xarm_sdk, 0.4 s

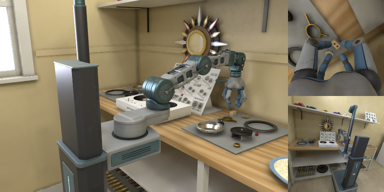R 763 -10 80, 0 0 -100, 100 7 0, 43, tips 0 -31 157, 31 0 157, 0 31 157, -32 0 157. Base. Camera -484 -888 505, 56 79 -25, 82 -58 -2
arm.set_servo_cartesian([762.7, -9.6, 80.5, 179.8, 0.1, 93.8])
arm.set_gripper_position(226)
arm.move_thumb(0.0, -30.7, 157.0)
arm.move_index(31.2, 0.0, 157.2)
arm.move_middle(0.0, 30.9, 157.3)
arm.move_ring(-31.7, 0.0, 157.1)
base.move(0.0, 0.0, 0.0)

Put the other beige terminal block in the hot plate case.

arm.set_servo_cartesian([763.7, -10.1, 61.0, 179.7, 0.0, 93.8])
arm.set_gripper_position(227)
arm.move_thumb(0.0, -30.7, 156.6)
arm.move_index(31.1, 0.0, 157.3)
arm.move_middle(0.0, 31.2, 157.4)
arm.move_ring(-31.6, 0.0, 157.1)
base.move(0.1, 0.0, 0.0)
